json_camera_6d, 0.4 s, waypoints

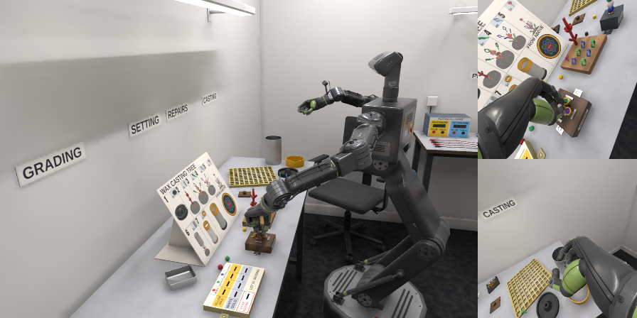R 353 -258 1906, -67 71 -22, -53 -25 81, 8, tips 18 30 106, 18 64 107, 6 43 74, -10 40 66, -21 39 59. L 79 262 1211, 4 95 32, 63 22 -74, 0, tips 19 -40 123, 24 -59 125, 6 -46 121, -10 -42 57, -22 -42 52. Base. Camera 697, -3 -95 -32
{"right": {"position": [0.353, -0.258, 1.906], "rotation": [-0.517, -0.663, -0.541, -0.529, -0.249, 0.811], "gripper": 0.008, "thumb": [0.018, 0.030, 0.106], "index": [0.018, 0.064, 0.107], "middle": [0.006, 0.043, 0.074], "ring": [-0.010, 0.040, 0.066], "little": [-0.021, 0.039, 0.059]}, "left": {"position": [0.079, 0.262, 1.211], "rotation": [0.773, -0.231, 0.590, 0.633, 0.222, -0.742], "gripper": 0.000, "thumb": [0.019, -0.040, 0.123], "index": [0.024, -0.059, 0.125], "middle": [0.006, -0.046, 0.121], "ring": [-0.010, -0.042, 0.057], "little": [-0.022, -0.042, 0.052]}, "base": [0.000, 0.000, 0.000]}

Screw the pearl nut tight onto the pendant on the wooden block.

{"right": {"position": [0.353, -0.258, 1.906], "rotation": [-0.517, -0.665, -0.540, -0.529, -0.248, 0.812], "gripper": 0.008, "thumb": [0.018, 0.030, 0.106], "index": [0.018, 0.063, 0.107], "middle": [0.006, 0.043, 0.074], "ring": [-0.010, 0.040, 0.066], "little": [-0.021, 0.039, 0.059]}, "left": {"position": [0.079, 0.262, 1.212], "rotation": [0.779, -0.231, 0.583, 0.625, 0.221, -0.749], "gripper": 0.000, "thumb": [0.015, -0.049, 0.120], "index": [0.023, -0.054, 0.124], "middle": [0.006, -0.052, 0.124], "ring": [-0.010, -0.043, 0.058], "little": [-0.021, -0.041, 0.053]}, "base": [0.000, 0.000, 0.000]}
